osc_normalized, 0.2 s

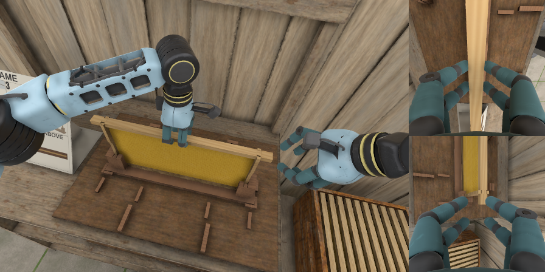R 457 -305 331, 38 43 -82, 91 1 42, 24, tips 19 -20 131, 19 20 131, -19 20 131, -19 -20 131. L 514 -54 244, 2 0 -100, -100 -2 -2, 15, tips 19 15 130, 19 -17 131, -19 -17 130, -19 15 131. Base. Camera 189 -160 679, 62 8 -78, 22 -97 7

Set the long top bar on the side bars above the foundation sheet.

[0.000, 0.000, 0.000, 0.000, 0.000, 0.000, 0.55, 0.000, 0.000, 0.000, 0.000, 0.000, 0.000, 0.000, 0.000, 0.000, 0.000, 0.000, 0.000, 0.002, 0.000, -0.006, 0.000, 0.000, 0.000, 0.99, 0.000, 0.000, 0.000, 0.000, 0.000, 0.000, 0.000, 0.000, 0.000, 0.000, 0.000, 0.000, 0.000, 0.000, 0.000]
